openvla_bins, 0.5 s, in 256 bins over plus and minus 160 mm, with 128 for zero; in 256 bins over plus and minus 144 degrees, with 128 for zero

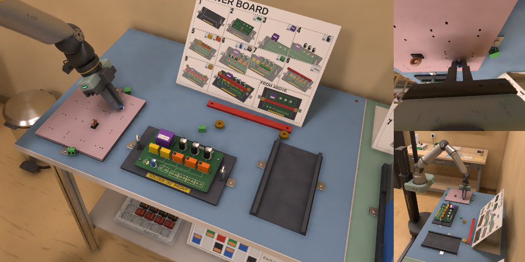R -236 -82 1029, 42 70 57, 30 -70 64, 12. Base. Camera 760, 6 -65 -76

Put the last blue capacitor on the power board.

129 124 122 127 127 127 1 128 128 128
